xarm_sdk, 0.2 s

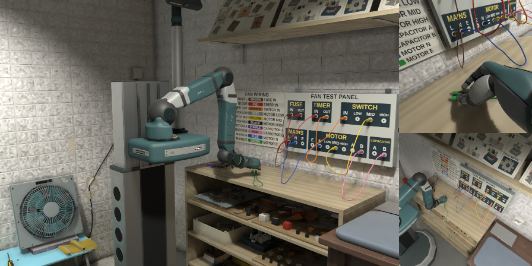R 78 541 34, -50 70 -52, 81 58 0, 7, tips 15 31 124, 15 63 125, 6 44 75. Base. Camera 1241 -838 457, -75 65 -14, 66 75 -1
arm.set_servo_cartesian([78.3, 541.4, 34.4, 179.8, -59.0, 125.7])
arm.set_gripper_position(60)
arm.move_thumb(15.0, 31.5, 124.2)
arm.move_index(15.4, 62.8, 125.4)
arm.move_middle(6.3, 43.7, 74.7)
base.move(0.0, 0.0, 0.0)

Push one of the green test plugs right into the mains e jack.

arm.set_servo_cartesian([77.4, 557.6, 29.9, 179.7, -59.0, 125.8])
arm.set_gripper_position(13)
arm.move_thumb(15.0, 34.8, 124.2)
arm.move_index(15.3, 57.8, 125.4)
arm.move_middle(6.2, 43.6, 74.7)
